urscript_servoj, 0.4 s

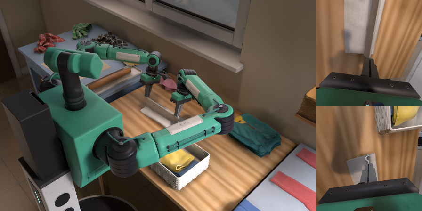R joints 94 20 -98 87 -71 91 -25, 567 -43 97, -28 0 -96, -96 0 28, 2. L joints 91 38 -92 95 104 -97 -33, 562 183 100, -28 -1 -96, -96 2 28, 2. Torso joints 510. Base. Camera -336 -861 1114, 54 57 -62, 73 -69 0
servoj([1.6450, 0.3562, -1.7029, 1.5114, -1.2373, 1.5859, -0.4356]) # right
rq_move(251) # right
servoj([1.5846, 0.6700, -1.6082, 1.6606, 1.8188, -1.6865, -0.5839]) # left
rq_move(250) # left
set_torso([0.510])
set_base([0.000, 0.000, 0.0000])

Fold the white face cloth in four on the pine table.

servoj([1.5780, 0.2835, -1.7120, 1.2886, -1.2014, 1.6451, -0.5786]) # right
rq_move(255) # right
servoj([1.5492, 0.5791, -1.6506, 1.4511, 1.8522, -1.7185, -0.7017]) # left
rq_move(255) # left
set_base([0.000, 0.000, -0.0001])
